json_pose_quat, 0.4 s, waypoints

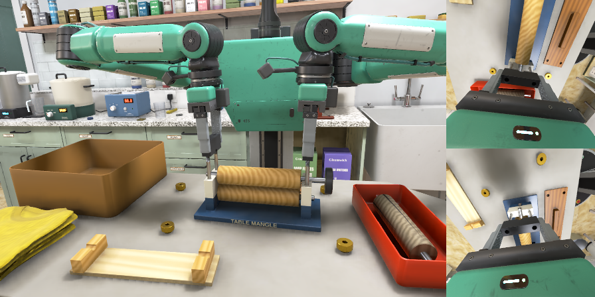R 515 -113 159, 3 4 -100, -99 10 -2, 74. L 537 89 159, 3 -5 -100, -99 10 -3, 74. Base. Camera 1138 32 334, -94 -18 -29, -17 98 -5
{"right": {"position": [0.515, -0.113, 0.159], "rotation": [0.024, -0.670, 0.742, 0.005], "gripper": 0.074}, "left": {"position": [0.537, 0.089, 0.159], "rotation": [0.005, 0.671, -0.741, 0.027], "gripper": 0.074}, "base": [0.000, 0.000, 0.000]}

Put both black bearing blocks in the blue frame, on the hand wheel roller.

{"right": {"position": [0.515, -0.114, 0.133], "rotation": [0.019, -0.669, 0.743, 0.004], "gripper": 0.063}, "left": {"position": [0.537, 0.089, 0.133], "rotation": [0.004, 0.668, -0.744, 0.021], "gripper": 0.063}}
